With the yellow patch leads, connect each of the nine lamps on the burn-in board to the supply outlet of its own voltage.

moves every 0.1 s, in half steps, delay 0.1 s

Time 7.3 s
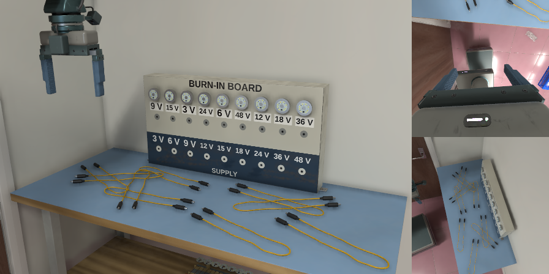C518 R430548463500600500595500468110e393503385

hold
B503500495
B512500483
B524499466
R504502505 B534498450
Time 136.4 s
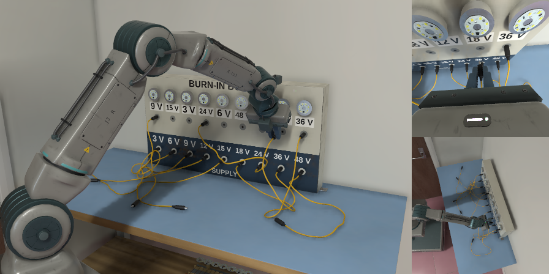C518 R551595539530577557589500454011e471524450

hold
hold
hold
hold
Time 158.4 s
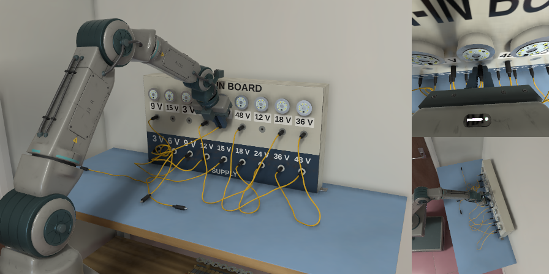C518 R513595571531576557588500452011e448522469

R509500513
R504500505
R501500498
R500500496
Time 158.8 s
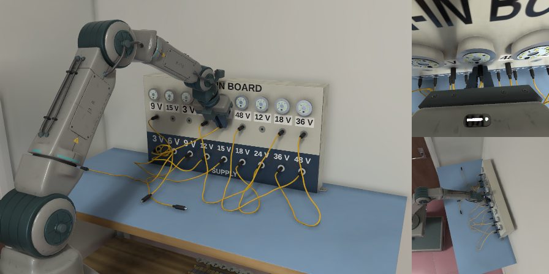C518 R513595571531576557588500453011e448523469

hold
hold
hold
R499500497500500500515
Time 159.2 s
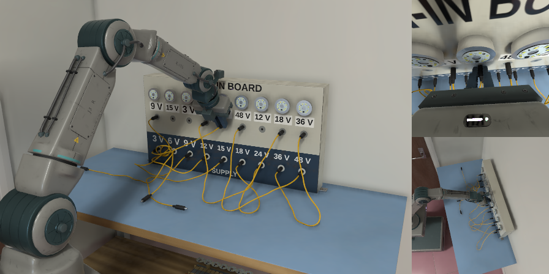C518 R513595571532575558588500452011e448522469

hold
hold
hold
R496488491
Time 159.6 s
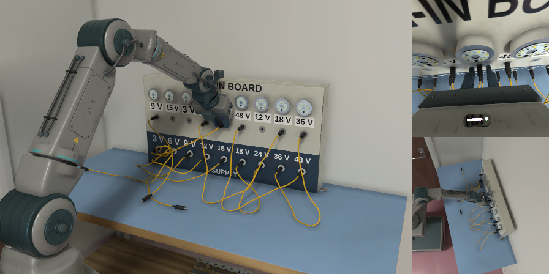C518 R513595571532575558588500452026e448522468

R488468476
R465462459500496500500
R436476449500490500500
R417496447500484500500
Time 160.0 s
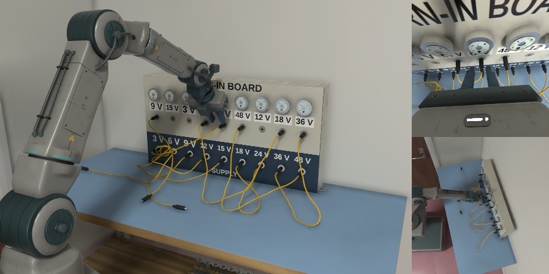C518 R508590565530575559589500454026e445518463

R408508451500478500500
R404516455499476502500
R401518461499476502500
R399522469500474500500
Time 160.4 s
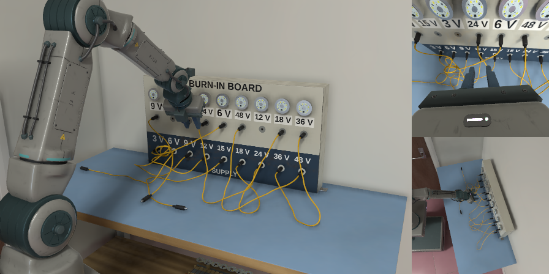C518 R487592554521575563595500469026e440510449

R398524475500472500500
R397526486500468500500
R395528498499466502500e501498494
R399528518499464502500
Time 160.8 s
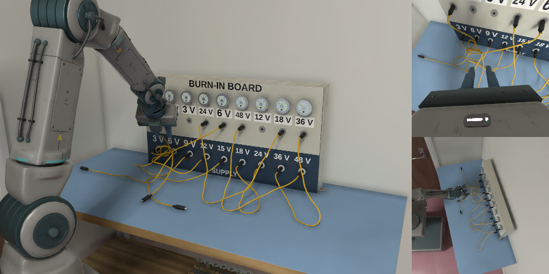C518 R465597550506574566600499491026e437507441

R400528537500462500500
R411528551500464500500
R418526564499464502500
R423526571499462502500
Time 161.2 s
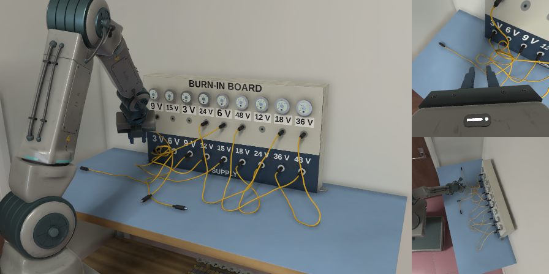C518 R444604558488575565598499519026e441510447

R427526573500462500500
R429524574502464501500
R427524573500464500500
R424526569500464500500
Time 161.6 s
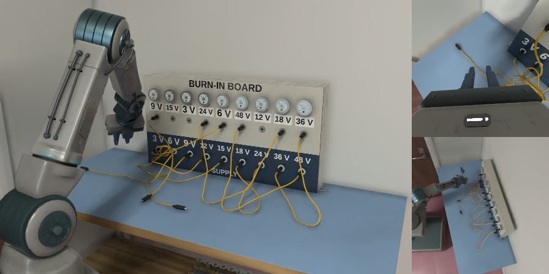C518 R428609575470575559589500545026e447519463

R421526563500464500500
R418528555500464500500
R414530550500462500500
R410532544500462500500e473564571
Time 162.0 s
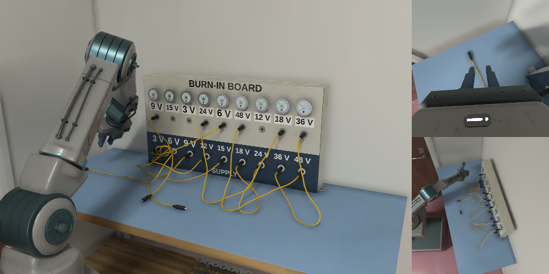C518 R410616588455576547573500569026e447531480

R410536540500464500500
R422538530500470500500
R443540520500478500500
R466532510500488500500
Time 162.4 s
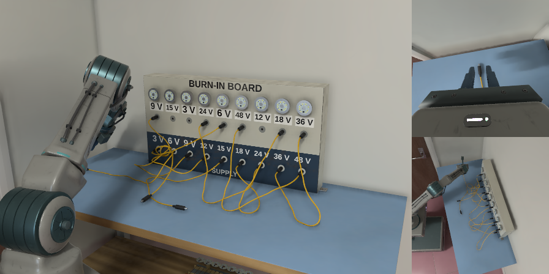C518 R392624596445576534553500585026e441545495

R487520504500496500500
R499510502
hold
hold
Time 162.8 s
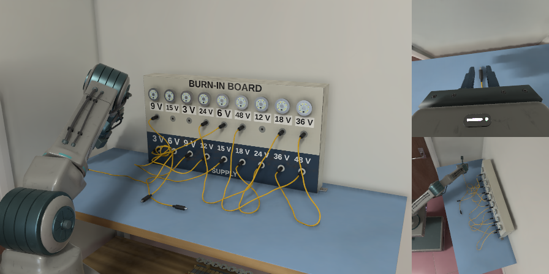C518 R389628597444576532550500587026e439551498

hold
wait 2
R499516497
R500534496
R501546498
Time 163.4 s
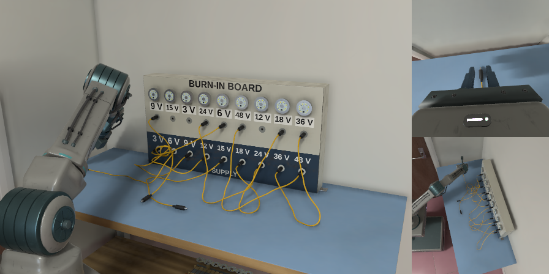C518 R388629596444576532550500587026e439551499

R501546498
R499540497
R498526499
R500512500
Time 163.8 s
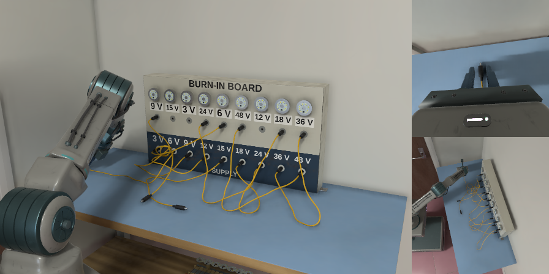C518 R388639596444576532550500587026e441556501

hold
hold
R500500500500500500474
hold
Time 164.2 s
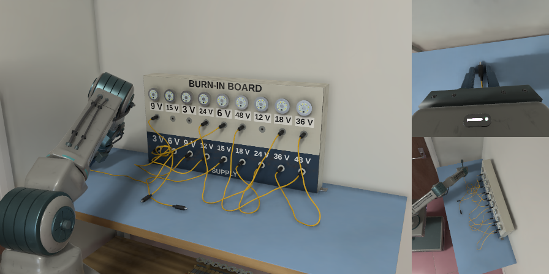C518 R388640596444576532550500587026e441557501

hold
hold
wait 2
R504474497500502500500
R512446495500508500500
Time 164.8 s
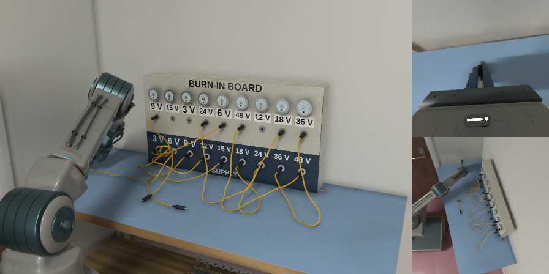C518 R388640596444576532550500587011e441557501

R538432483502524501500
R563436474502538501500
R577440468502548501500
R584446467499552502500
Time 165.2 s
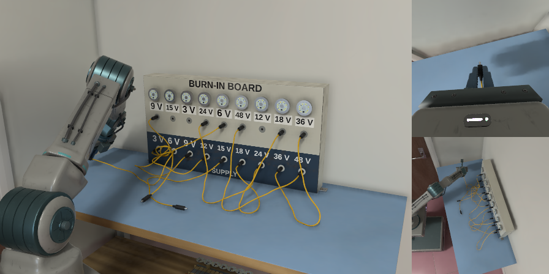C518 R396628593450576542564500577011e443543492

R590454469500552500500
R595458472500552500500
R597460473500550500500
R599462477500550500500
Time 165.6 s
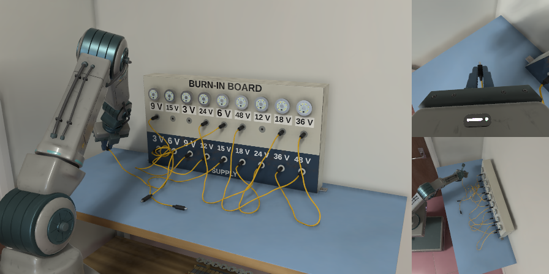C518 R416617586470575559589500546011e442527478

R601464478500548500500
R600466479499548497500
R600466479499548497500
R600464479498546499500
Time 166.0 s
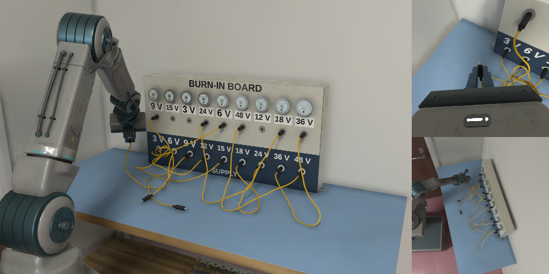C518 R438609581493575566599500510011e435519468

R603466478496544498500
R602466480496544498500
R599466486498544499500
R598466492498540499500
